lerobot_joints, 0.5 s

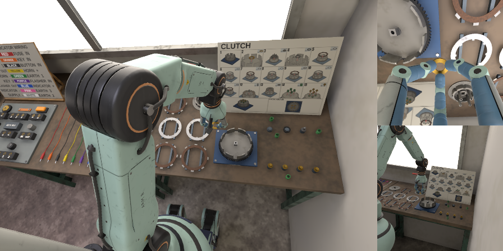R joints 18 18 113 5 40 -78, 402 -131 99, 0 0 -100, 54 84 0, 18, tips 0 -16 147, 15 9 147, -15 9 147. Torso joints 236. Base. Camera 21 -212 810, 45 23 -87, 15 -97 -18
{"j1.pos": 17.5, "j2.pos": 18.5, "j3.pos": 113.1, "j4.pos": 4.8, "j5.pos": 39.5, "j6.pos": -78.2, "grip.pos": 12, "thumb_x.pos": 0.0, "thumb_y.pos": -15.8, "thumb_z.pos": 146.8, "index_x.pos": 15.2, "index_y.pos": 8.8, "index_z.pos": 146.8, "middle_x.pos": -14.9, "middle_y.pos": 8.6, "middle_z.pos": 146.8, "t1.pos": 235.9, "forward.pos": 0.0, "left.pos": 0.0, "turn_left.pos": 0.0}

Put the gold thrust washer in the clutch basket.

{"j1.pos": 29.4, "j2.pos": 19.4, "j3.pos": 117.3, "j4.pos": 7.5, "j5.pos": 35.4, "j6.pos": -92.4, "grip.pos": 2, "thumb_x.pos": 0.0, "thumb_y.pos": -6.5, "thumb_z.pos": 142.6, "index_x.pos": 4.1, "index_y.pos": 2.0, "index_z.pos": 140.5, "middle_x.pos": -3.8, "middle_y.pos": 1.8, "middle_z.pos": 140.6, "t1.pos": 235.9, "forward.pos": 0.0, "left.pos": -0.1, "turn_left.pos": 0.0}
